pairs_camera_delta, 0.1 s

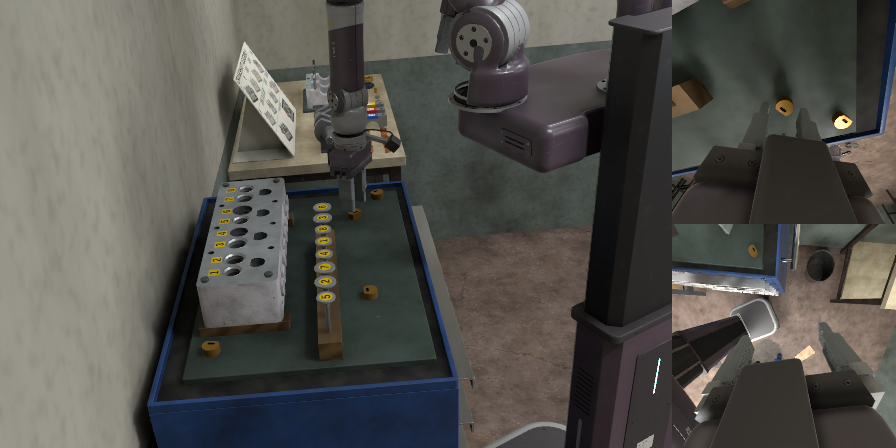R 251 -367 1564, -17 90 41, -30 -44 85, 94. L 36 -48 1498, 6 88 47, 46 -45 77, 40. Base. Camera 736, -8 -87 -48

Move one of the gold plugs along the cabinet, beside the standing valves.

R: position x=+0 y=+0 z=+0 | L: position x=+0 y=+2 z=+2 | base forward=+0 left=+0 turn_left=+0.0
